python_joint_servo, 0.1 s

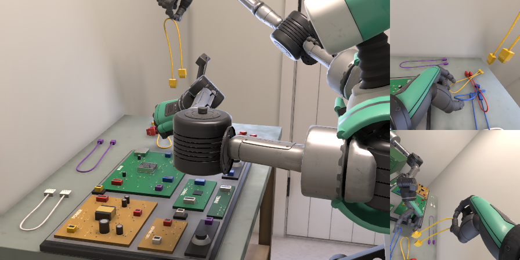R joints 126 47 -59 31 126 -105 -71, 615 -377 311, 24 42 -88, 18 87 46, 0, tips 18 41 107, 20 54 108, 6 45 63, -10 43 56, -22 42 50. L joints 108 -5 -92 78 45 -52 122, 577 -293 62, 4 -72 -69, -99 -10 4, 32, tips 15 -14 124, 15 -79 126, 6 -44 74, -10 -40 66, -21 -40 59. Torso joints 107. Base. Camera 177 1005 514, 25 -91 -32, -97 -26 0
right.servo_j([2.191, 0.821, -1.028, 0.533, 2.194, -1.836, -1.243])
right.gripper.move(0.000)
right.move_thumb(0.018, 0.041, 0.107)
right.move_index(0.020, 0.054, 0.108)
right.move_middle(0.006, 0.045, 0.063)
right.move_ring(-0.010, 0.043, 0.056)
right.move_little(-0.022, 0.042, 0.050)
left.servo_j([1.892, -0.081, -1.601, 1.355, 0.789, -0.913, 2.129])
left.gripper.move(0.032)
left.move_thumb(0.015, -0.014, 0.124)
left.move_index(0.015, -0.079, 0.126)
left.move_middle(0.006, -0.044, 0.074)
left.move_ring(-0.010, -0.040, 0.066)
left.move_little(-0.021, -0.040, 0.059)
torso.move(0.107)
base.move(0.000, 0.000, 0.000)

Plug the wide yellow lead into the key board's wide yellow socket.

right.servo_j([2.190, 0.822, -1.028, 0.536, 2.195, -1.835, -1.242])
right.move_thumb(0.019, 0.050, 0.102)
right.move_index(0.021, 0.047, 0.104)
right.move_ring(-0.010, 0.044, 0.056)
right.move_little(-0.021, 0.041, 0.051)
left.servo_j([1.913, -0.034, -1.577, 1.410, 0.815, -0.937, 2.112])
left.move_thumb(0.015, -0.014, 0.125)
left.move_index(0.014, -0.079, 0.126)
left.move_ring(-0.010, -0.040, 0.065)
left.move_little(-0.021, -0.040, 0.060)
